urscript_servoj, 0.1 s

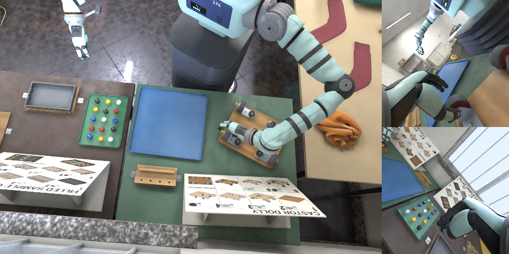R joints 48 102 -42 124 102 -37 16, 472 -296 212, 14 8 -99, 81 57 17, 0, tips 9 36 102, 19 38 104, 2 42 106. L joints 27 83 -37 105 153 -66 -71, 393 291 75, 1 -27 -96, -2 96 -27, 49, tips 13 -8 104, 18 -70 105, 3 -70 105. Torso joints 207. Base. Camera 779 283 1065, -31 -12 -94, -52 85 6
servoj([0.8295, 1.7837, -0.7373, 2.1577, 1.7762, -0.6425, 0.2747]) # right
rq_move(255) # right
set_thumb([0.009, 0.036, 0.102]) # right
set_index([0.019, 0.038, 0.104]) # right
set_middle([0.002, 0.042, 0.106]) # right
servoj([0.4736, 1.4560, -0.6525, 1.8253, 2.6713, -1.1442, -1.2331]) # left
rq_move(99) # left
set_thumb([0.013, -0.008, 0.104]) # left
set_index([0.018, -0.070, 0.105]) # left
set_middle([0.003, -0.070, 0.105]) # left
set_torso([0.207])
set_base([0.000, 0.000, 0.0000])

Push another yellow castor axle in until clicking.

set_thumb([0.009, 0.037, 0.102]) # right
set_index([0.018, 0.037, 0.104]) # right
set_middle([0.003, 0.041, 0.105]) # right
servoj([0.4732, 1.4402, -0.6579, 1.8118, 2.6611, -1.1453, -1.2385]) # left
set_middle([0.003, -0.071, 0.105]) # left
set_base([0.000, 0.000, -0.0003])
